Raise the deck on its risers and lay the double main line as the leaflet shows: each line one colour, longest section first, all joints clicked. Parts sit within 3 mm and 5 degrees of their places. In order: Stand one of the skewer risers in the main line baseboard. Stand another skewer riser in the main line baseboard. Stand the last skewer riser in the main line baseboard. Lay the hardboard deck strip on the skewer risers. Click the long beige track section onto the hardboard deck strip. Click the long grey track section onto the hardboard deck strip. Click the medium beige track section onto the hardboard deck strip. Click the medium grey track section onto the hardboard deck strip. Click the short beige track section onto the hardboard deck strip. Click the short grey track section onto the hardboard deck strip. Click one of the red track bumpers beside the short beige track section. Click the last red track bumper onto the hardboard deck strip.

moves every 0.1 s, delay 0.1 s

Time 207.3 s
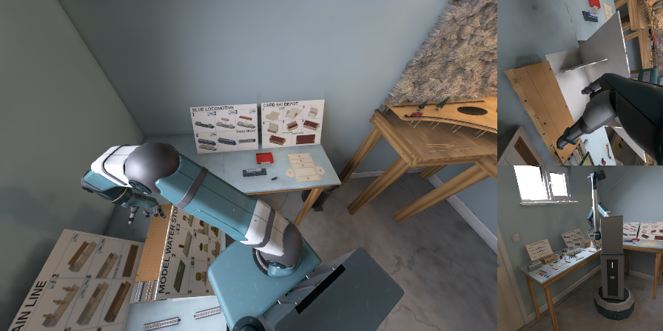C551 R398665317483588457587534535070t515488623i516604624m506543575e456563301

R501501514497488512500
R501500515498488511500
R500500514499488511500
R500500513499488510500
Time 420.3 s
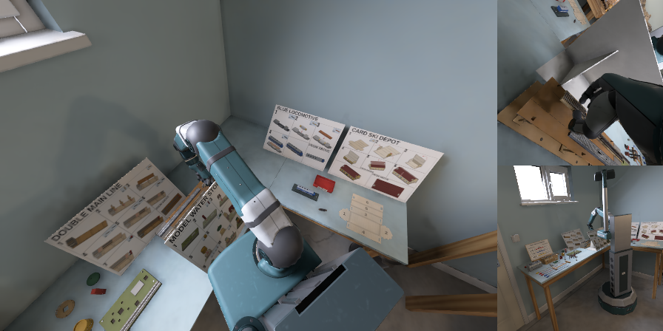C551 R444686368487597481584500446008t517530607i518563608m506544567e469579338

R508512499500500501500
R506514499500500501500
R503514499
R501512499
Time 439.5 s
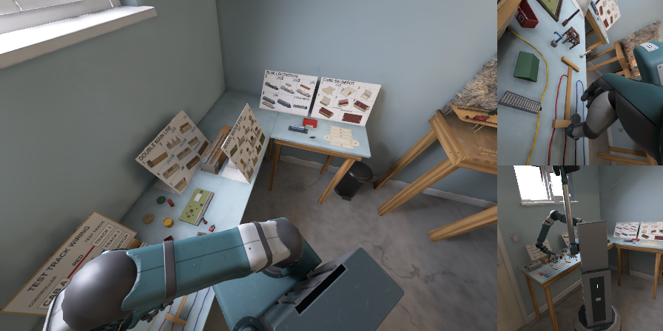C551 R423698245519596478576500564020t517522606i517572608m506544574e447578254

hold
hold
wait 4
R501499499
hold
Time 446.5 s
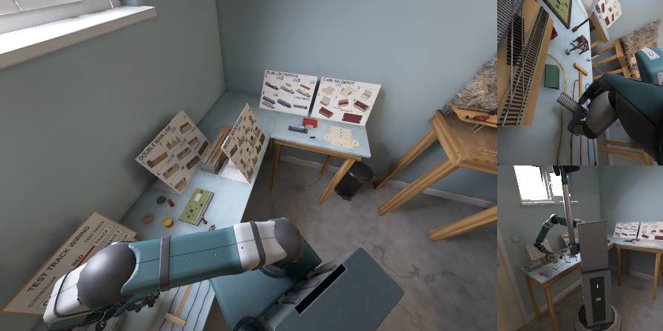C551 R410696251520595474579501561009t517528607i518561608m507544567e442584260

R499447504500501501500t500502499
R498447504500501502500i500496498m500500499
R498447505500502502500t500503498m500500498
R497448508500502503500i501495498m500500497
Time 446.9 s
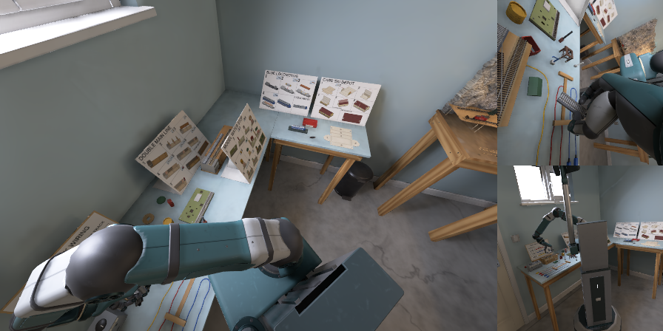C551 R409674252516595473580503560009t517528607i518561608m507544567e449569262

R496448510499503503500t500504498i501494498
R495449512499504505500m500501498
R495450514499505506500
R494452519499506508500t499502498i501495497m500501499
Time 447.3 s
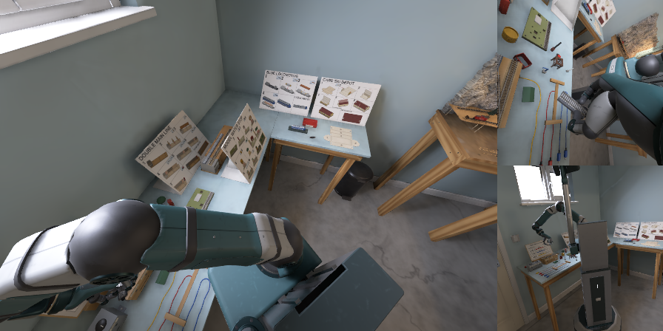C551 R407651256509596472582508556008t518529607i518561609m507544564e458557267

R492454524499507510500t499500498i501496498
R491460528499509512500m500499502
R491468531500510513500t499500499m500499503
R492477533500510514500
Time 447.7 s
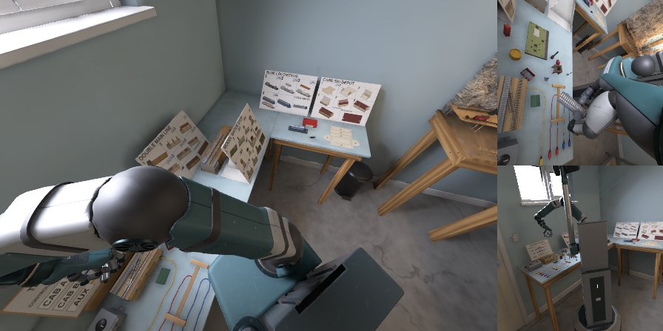C551 R402630268489595471586524545009t517528606i518561608m507545564e471545275

R493484532500510514500t500502499i501496498
R495491529500509513500i501495498
R496495525501508511500t500503498m500500498
R497498520501507509500t500503498i501494497
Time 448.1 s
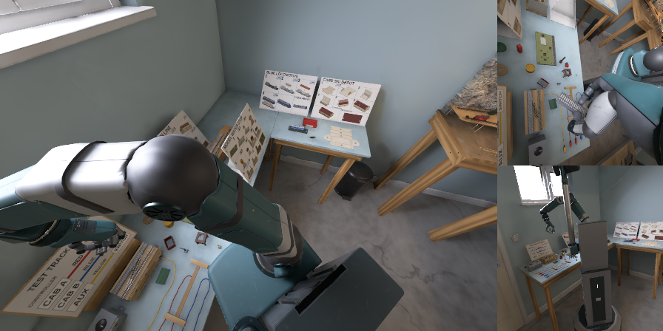C551 R399624280469591474586539534009t517528607i519561608m507544566e478541280

R498499516501505507500i500495497m500501497
R499500511500503505500t499501499i500496498m500500499
Rt499500499i500497498m500500501
R500500500500501500500m500499503
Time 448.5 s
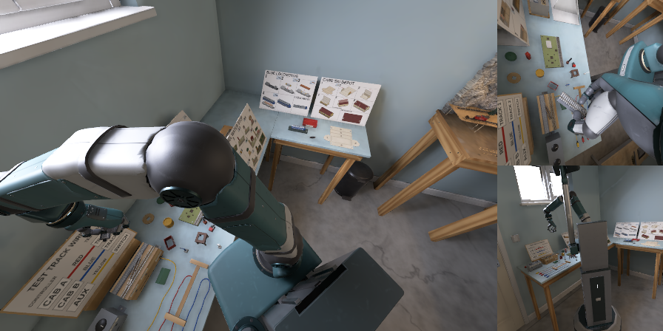C551 R398624288457588477583548528009t518529607i518561608m507545564e483538282

hold
R500500499500500500500m500500502
R500500500
hold
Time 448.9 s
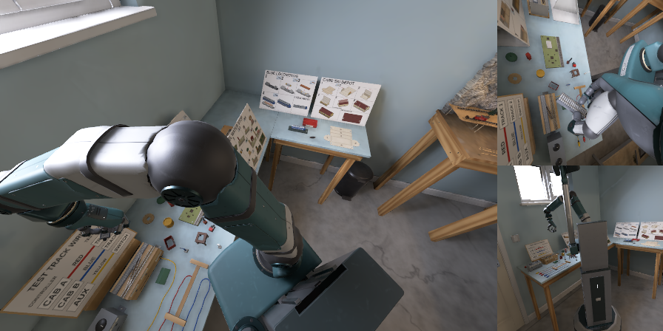C551 R398624288457588478583548528009t517528607i518561608m507544566e483538282

B499500496
B497500487
B495500476
B493500466
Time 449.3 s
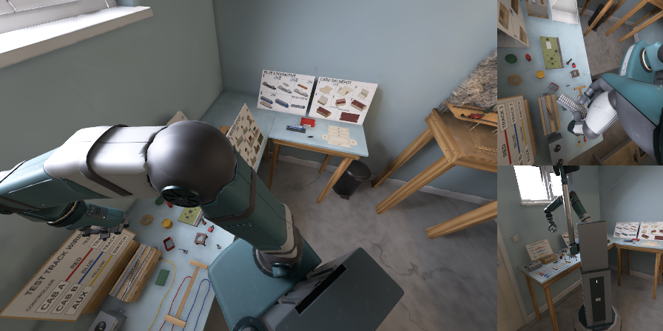C551 R398624288457588478583548528009t517528607i518561608m507544567e482538282

R501500501 B492500457
B490500449
B488501442
R500499501 B487501435
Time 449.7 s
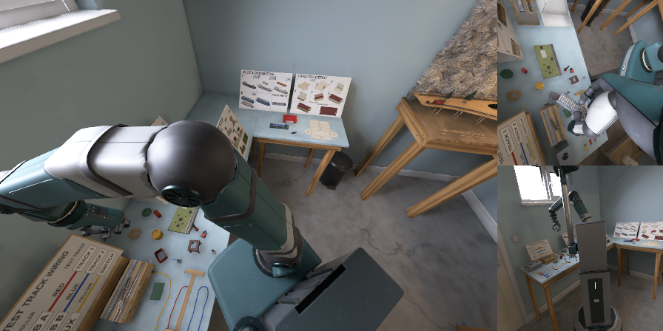C551 R398624288457588477583548528009t517528607i518561608m507544567e482538281

B486501430
R500500501 B485501426
B484501421
R501500500 B483501418
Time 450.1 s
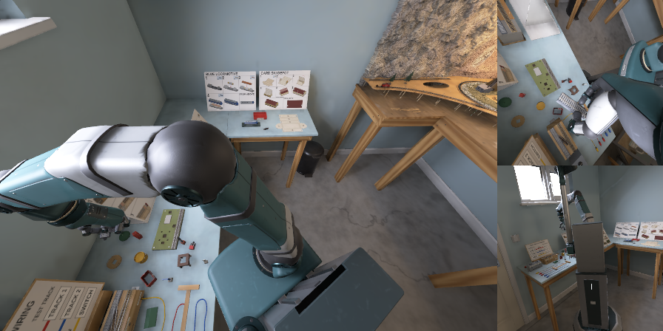C551 R398624289457588477583548528009t517528607i518561608m507544567e482538281

B483501417
R500500500500501500500 B483501417
R500500500 B484501418
B484501421
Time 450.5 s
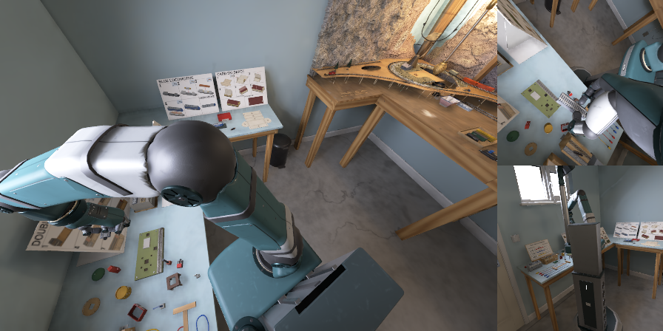C551 R398624289457588478584548527009t517528607i518561608m507544567e482538281

B484501424
B485501428
B487501434
B488501441
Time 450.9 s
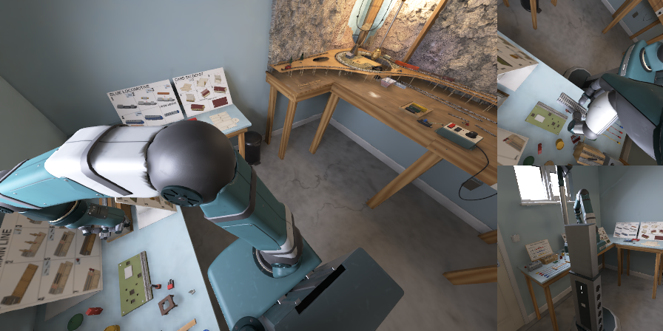C551 R398624289457588478584548527009t517528607i518561608m507544567e482538282

B490501449
B491501457
R500500498 B493501466
B495501476
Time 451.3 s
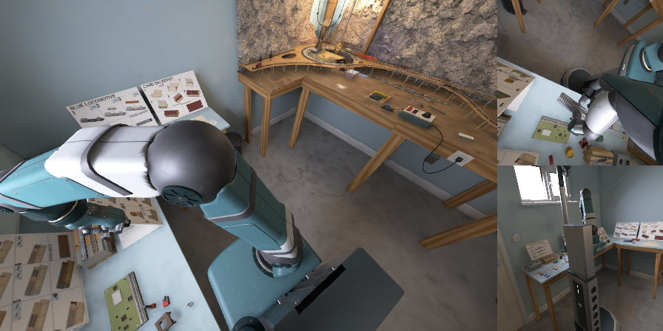C551 R398624289457588478584548527009t517528607i518561608m507544567e482538282

B497501486
R500500499500499500500 B499500494
hold
hold
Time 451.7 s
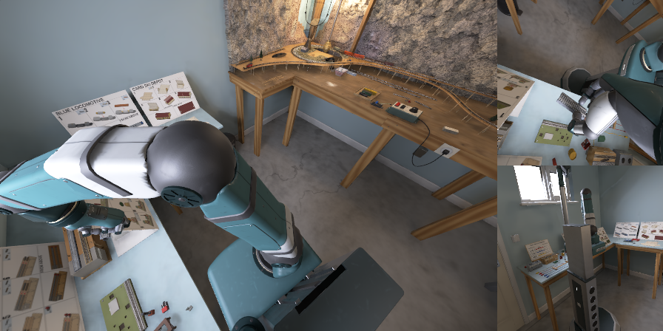C551 R398624288457588477583548528009t517528607i518561608m507544567e483538282

hold
B502500501
B507500503
B514500506
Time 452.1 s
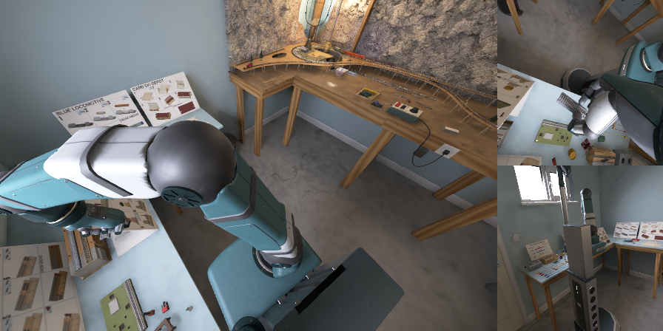C551 R398623288457588478583548528009t517528607i518561608m507544567e482538282

B522500509
B529500512
B535500515
B542501518
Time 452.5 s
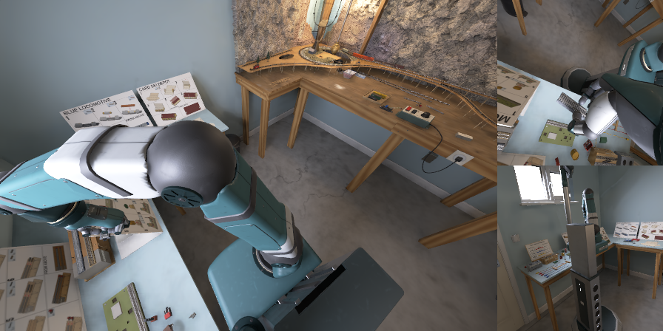C551 R398624288457588478583548528009t517528607i518561608m507544567e484538281

B548501521
B553501522
B558501524
R500500500 B562501527
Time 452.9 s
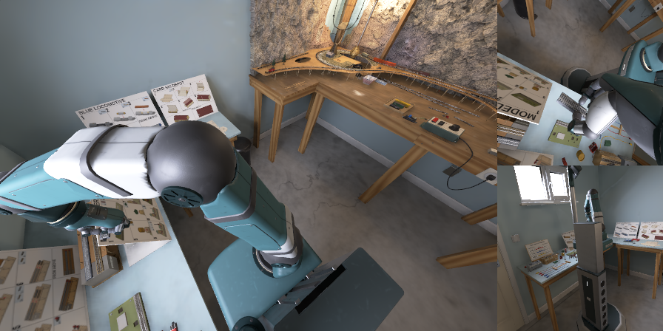C551 R398624288457588478583548528009t517528607i518561608m507544567e484538280

B566502529
B569502530
B571502531
B572502531
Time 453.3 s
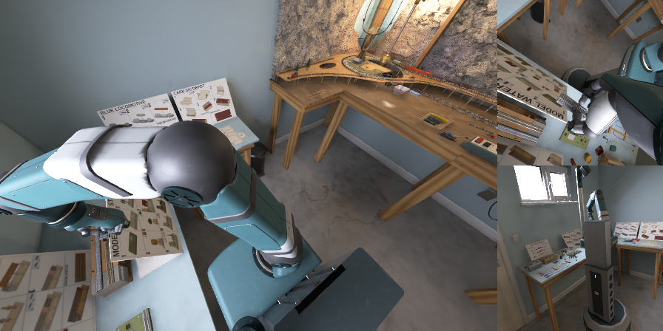C551 R398624288457588478583548528009t517528607i518561608m507544567e485538279

B574502532
B574502531
B573502532
B571502531
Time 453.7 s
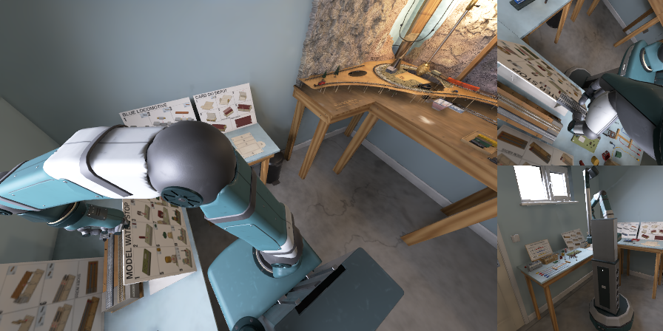C551 R398624288457588477583548528009t517528607i518561608m507544567e485538279

B569502530
B566502529
B563502527
B559502525
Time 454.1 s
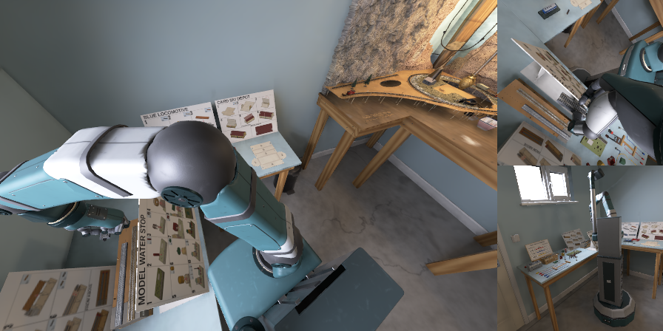C551 R398624288457588477583548528009t517528607i518561608m507544567e485538279

B554501523
B549501520
B544501518
B537501516
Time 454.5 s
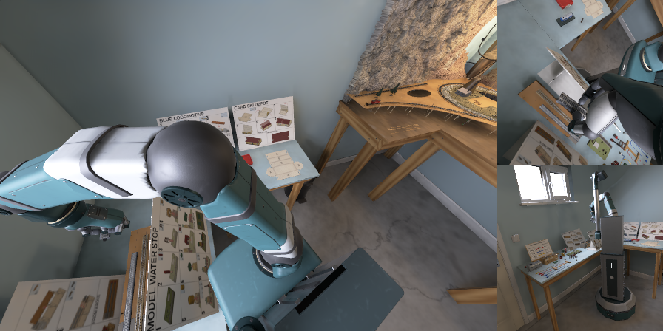C551 R398624288457588477583548528009t517528607i518561608m507544567e484538280

B530501513
B523501510
B516501506
B509500503
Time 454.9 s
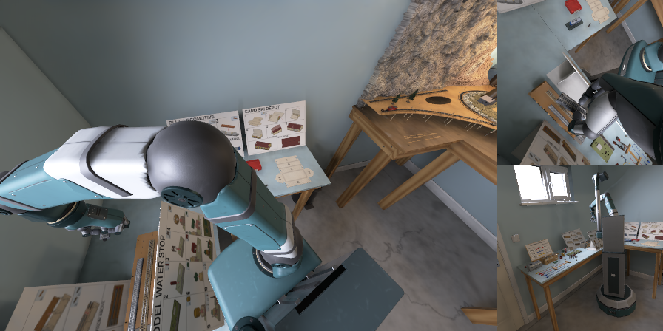C551 R398624288458588477583548528009t517528607i518561608m507544567e483538281

hold
hold
hold
hold
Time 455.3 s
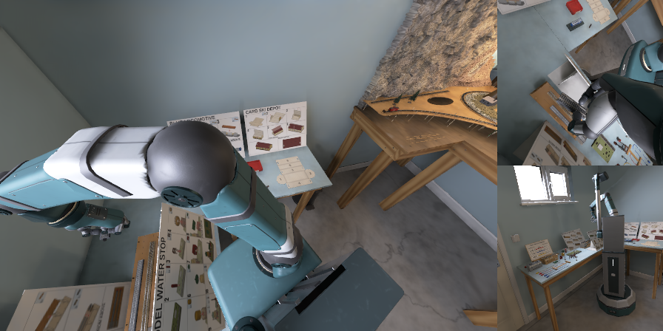C551 R398624288457588478583548528009t517528607i518561608m507544567e482538282

R500500501
hold
hold
R497500501500502497500
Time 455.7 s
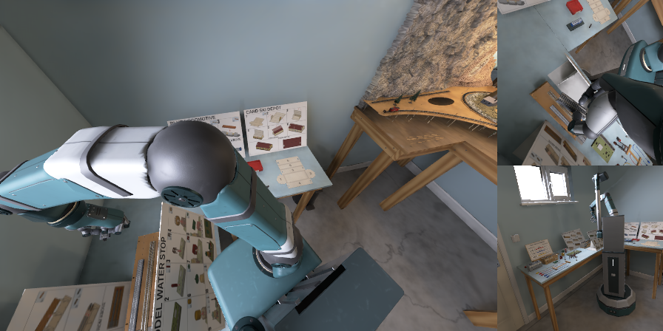C551 R398624288457588477583548528009t517528607i518561608m507544567e483538282

R494501501500503494500
R490504502500505490500
R488509503501506488500
R486521503501507486500
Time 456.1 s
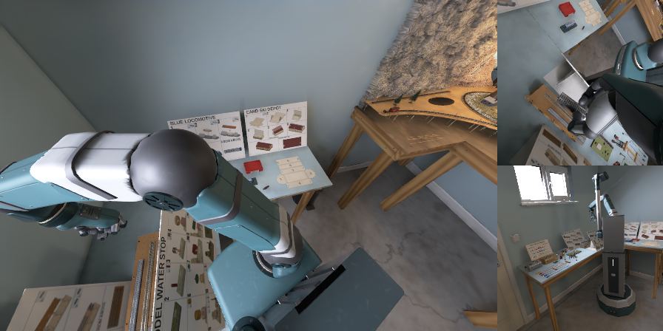C551 R395625289466592480589538523009t517528607i518561608m507544567e476542282

R486534504502507485500
R488545504502506487500t500502498m500500501
R491550503501505491500i500498500
R495552502501503494500
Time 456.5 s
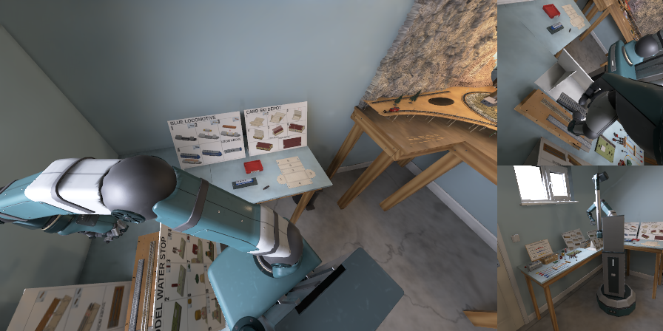C551 R391641291483597484597519515009t517528606i518561608m507544567e459555284

R496553501501502496500t500501499i500497499
R497554501501501497500i501496498
R498552500
R499547500500501499500m500500499
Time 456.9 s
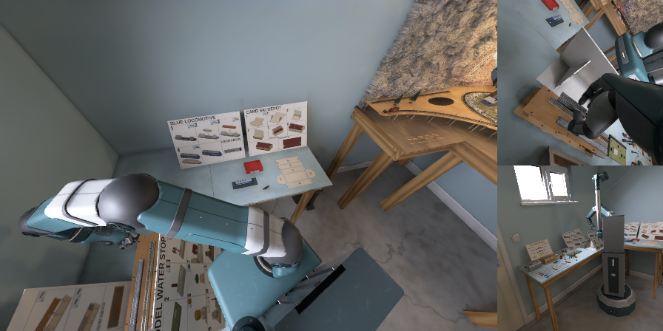C551 R389666291490598486598512512009t517528606i518561609m507544568e447571285

R500541500t500502499i501496498
R500534501m500500498
R500527500t500501499i500497498m500500499
R500520500m500500501
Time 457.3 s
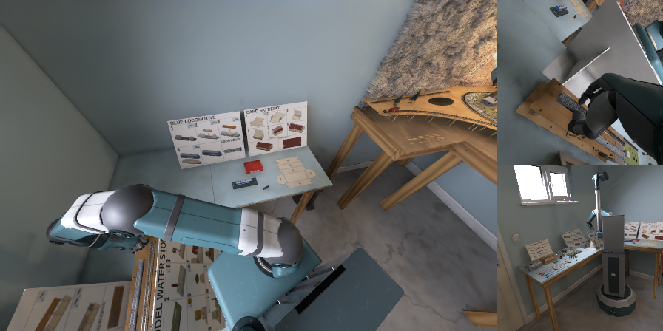C551 R389680291490599486599511512009t517529606i518561609m507544566e443578285

R500515500
R500508500
hold
hold
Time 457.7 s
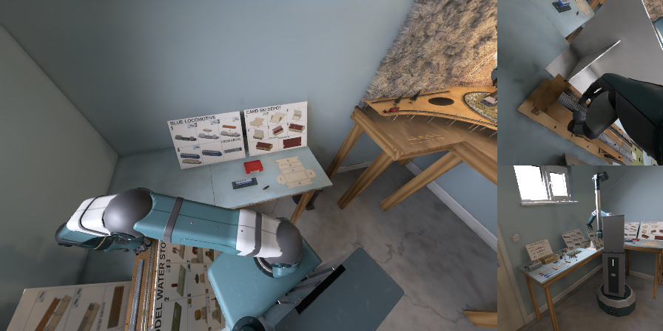C551 R389686291490599486599512512009t517528606i518561608m507544567e441582285

R501499500500500500500
hold
R500501500499498499500
R500503500497497497500
R500504501497496496500
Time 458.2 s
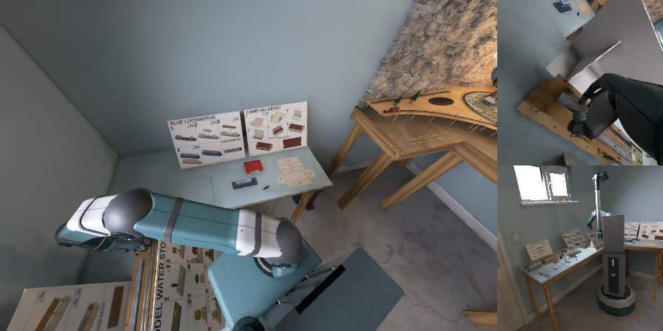C551 R389686291491598485599511513009t517528606i518561608m507544567e440582285

R499505501497496496500
R500508501497496496500
R500510500497496497500
R500512500497497498500
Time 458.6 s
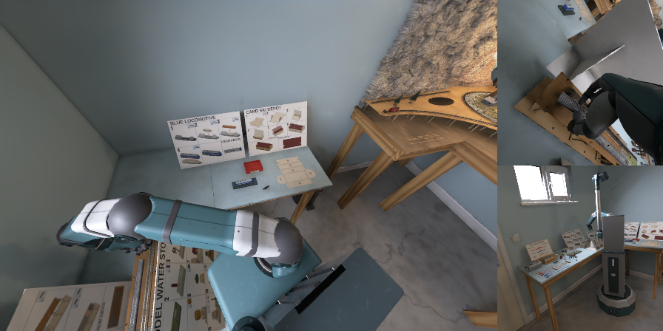C551 R389689291499598479598505519009t517528606i518561608m507544567e438589286

R500513500
R500510501
R500505500500500500500
R500502500t499501500
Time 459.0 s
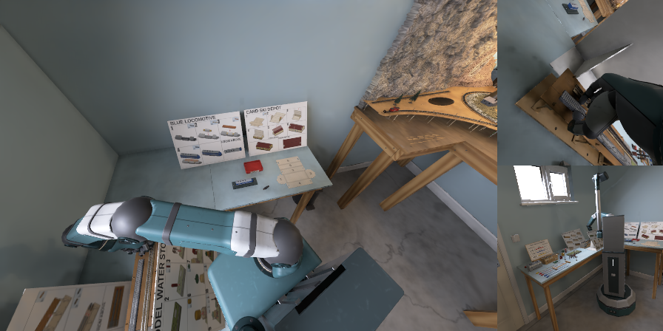C551 R389693291500598478598504521009t517528606i518561608m507544567e437593286

Ri501496498
Rt499502499m500500499
Rt500503498i501495498m500500498
Rt500502499i501496499
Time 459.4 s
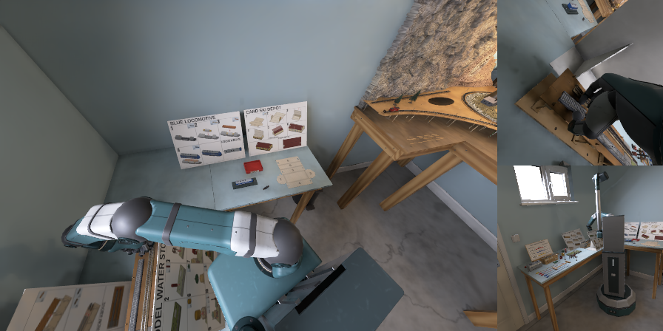C551 R389693291501598478598504521009t517528607i518561607m507544567e437593286

R500501500t500501500i500499500m500500501
R500500500t500498500i500501500
Rt499496500i499503500
hold
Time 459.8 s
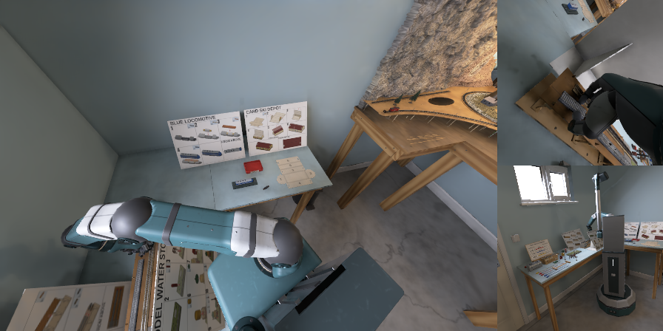C551 R389693291501598478598504521010t517528607i518561608m507544567e437593286

Rt500500499
Rt500502500
R500500501499500499500t501506499i500495500m500499507
R499501501498498497500t501505500
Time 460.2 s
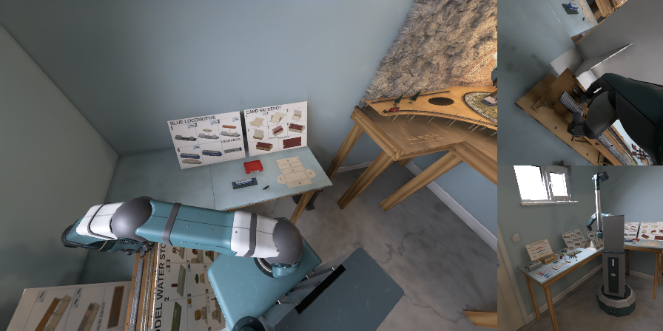C551 R389693291501597478598504521010t517527607i518563608m507544569e437594286

R499501500497497496500t501505500i501495500
R499501500498498497500i501495500
Rt500503500i500495500
Rt500503500i500501500
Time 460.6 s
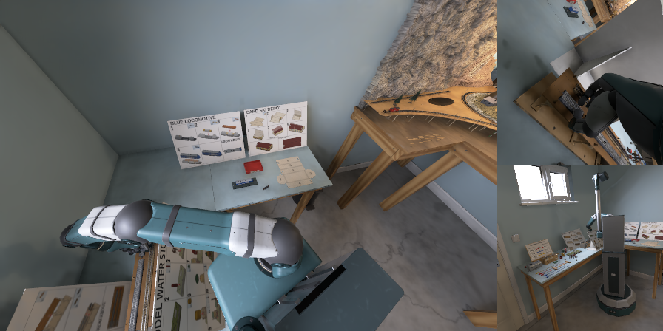C551 R389693291506597475597500524003t518532607i519557608m507543574e436597286

Rt500500499i500499499
Rt501502498i501497498m500500497
hold
Rt501503499i501496499m500500497
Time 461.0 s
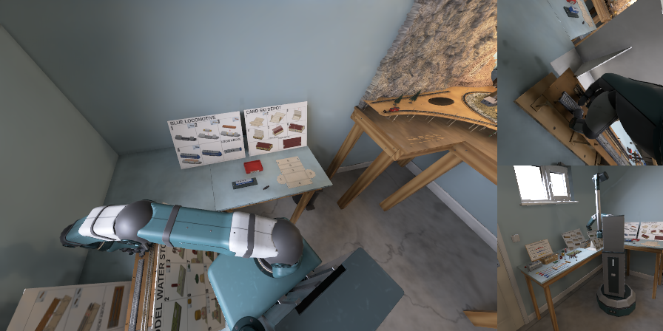C551 R389693291506597475597500524001t518533606i519555607m507543572e436597286

R501500500500500499500t500503499i500496499m500500497
R502500499t500504499
R502500498t500505498i501495498m500500497
R502500498i501494497
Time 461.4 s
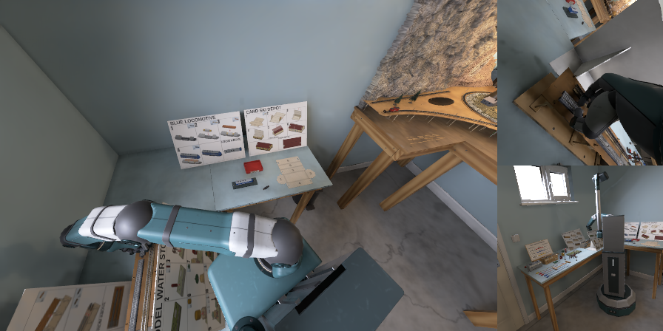C551 R389693290507597475597500524001t518534607i519555608m507543569e436597286

Rt500506497i501493497m500501498
R501501499t500507496i501492496m500501498
hold
Rt501509496i502492496m500500498
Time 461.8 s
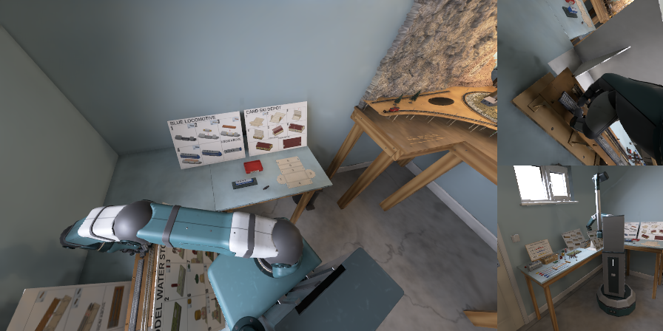C551 R389693290507597475597500524001t518534607i519555608m507544566e436597286

hold
R500501499500500500500t501510495i502491495m500500498
R500501500501501500500
R500501500502502501500t500511494i500490495m500501498
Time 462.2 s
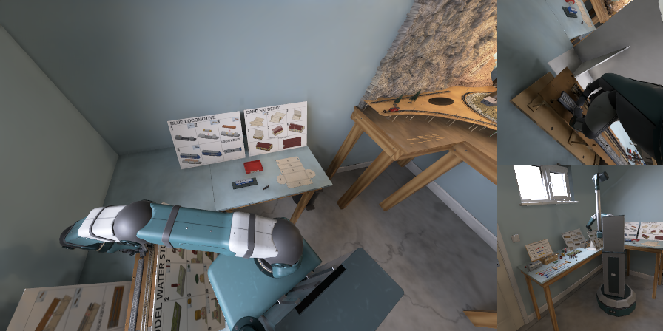C551 R389693290506597476597500524001t518534607i521555608m507544565e436597286

R500501500504504501500
R500501499505505501500
R500501499505505501500
R500501499504505501500
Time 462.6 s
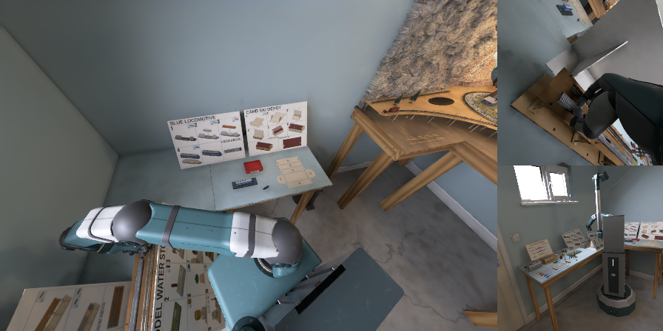C551 R389693290504598481598500518001t517534607i519555608m507545563e436596285

R499501499504505501500
R499501499503503501500
R500501499t501508496i501493497
Rt501507497
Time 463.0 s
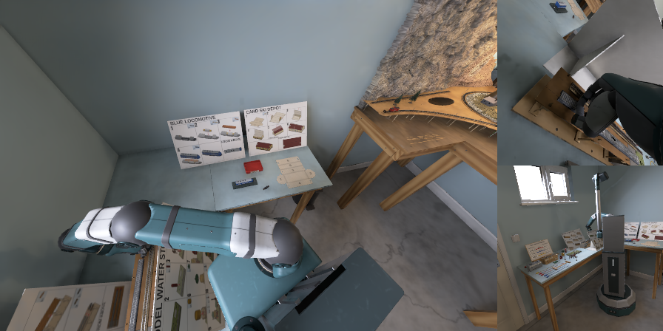C551 R389693289502599486599500512000t518539604i520549605m507545563e436595285

hold
Rt501509496i500493496
Ri500493496
R500500500
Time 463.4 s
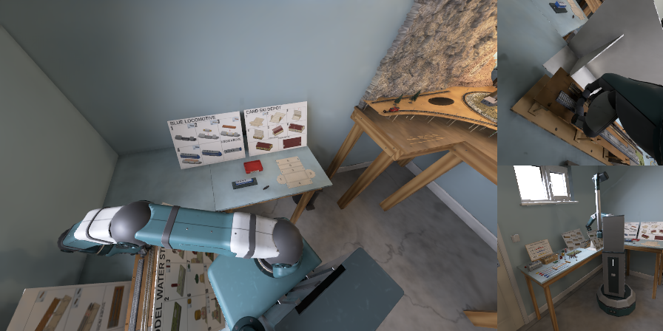C551 R389693289502599486599500512000t518539605i521549606m507545563e436594284

Ri500493496
hold
Ri501494496
hold
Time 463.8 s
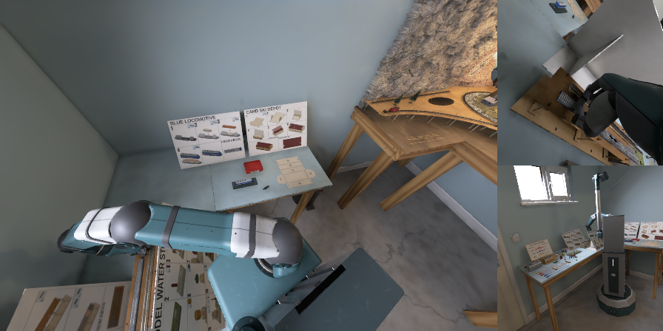C551 R389693289502599486599500513000t517539605i520549606m507545563e436594284

Rt501505497i501497497m500501498
R500501501499499500500t501502498i501499499m500500498
R501500501497496499500t501498499i500504500m500499502
R501500502494494499500t500492502i499511502m499500507
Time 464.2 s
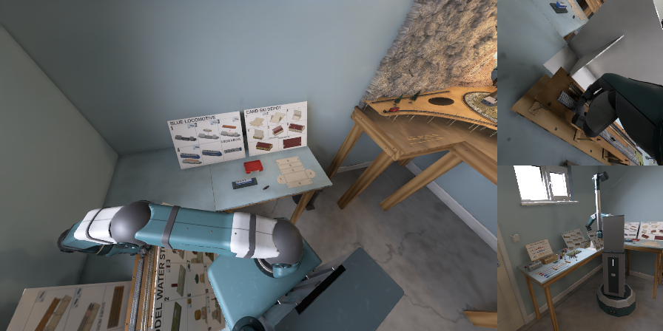C551 R389693289502599485599500514000t517539605i520550606m507546561e436594285

R501500502493493499500t500490502i499515502m499499508
R501500502493493498500t500492501i499513502m500500506
R501501502493493498500i498510501m500500505
R500501502494493499500t500499500m500499505
